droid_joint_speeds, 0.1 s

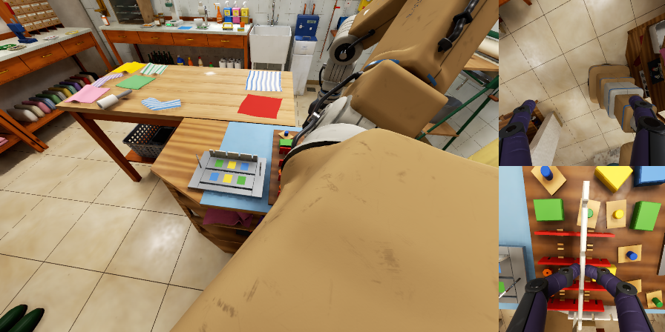R joints 21 135 -70 117 -36 21 -110, 89 -613 154, 0 0 -100, -93 -37 0, 0, tips 0 -8 145, 0 9 145. L joints -18 147 36 110 -69 49 -122, 330 335 340, 0 0 -100, 0 -100 0, 126, tips 0 75 146, 0 -74 147. Torso joints 580. Base. Head -60 50. Camera 53 -69 565, 32 -55 -77, -87 -50 0

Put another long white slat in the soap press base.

[-0.13, -0.08, 0.67, 0.25, -0.31, -0.04, 1.30, 1.00, 0.000, 0.000, 0.000, 0.000, 0.000, 0.000, -0.01, 0.01, 0.00, -0.01, 0.00, 0.00, 0.00, 0.00, 0.000, 0.000, 0.000, 0.000, 0.000, 0.000, 0.000, 0.000, 0.000, 0.00, 0.00, 0.00]
